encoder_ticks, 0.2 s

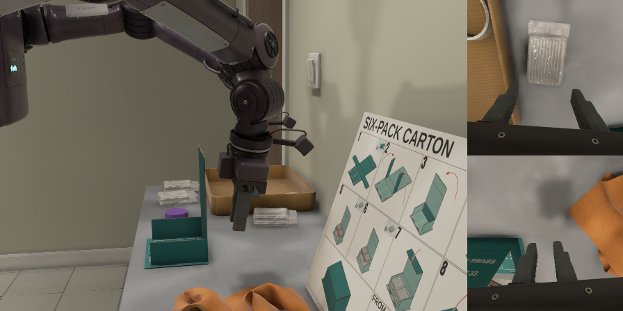R joints 104 39 -122 87 -64 24 -40, 510 -206 110, -13 17 -98, -4 -98 -17, 21. L joints 99 8 -127 63 -58 21 -45, 609 87 84, 7 -1 -100, -25 -97 0, 68. Torso joints 746. Base. Camera 359 -986 373, 18 97 -19, 98 -19 -2
3227,2490,660,3041,1316,2316,1598,21,3177,2137,600,2763,1390,2286,1532,68,746,0,0,2048

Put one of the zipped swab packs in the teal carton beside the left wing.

3227,2489,660,3040,1316,2317,1598,21,3153,2137,609,2749,1389,2270,1521,65,746,0,0,2048
